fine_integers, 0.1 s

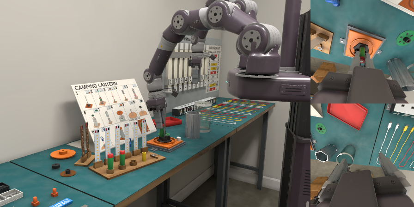R 323 -433 254, 0 0 -100, 0 -100 0, 94. L 425 -36 88, -20 4 -98, -20 -98 0, 17. Base. Camera 144 1152 407, 25 -95 -18, -97 -25 2
32289,-43312,25400,-31400,0,30,9400,42528,-3632,8757,-30867,3043,3108,1684,0,0,0

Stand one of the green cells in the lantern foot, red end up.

32274,-43292,25409,-31410,0,15,9400,42492,-3664,8268,-30868,3041,3105,36,-4,-9,-3
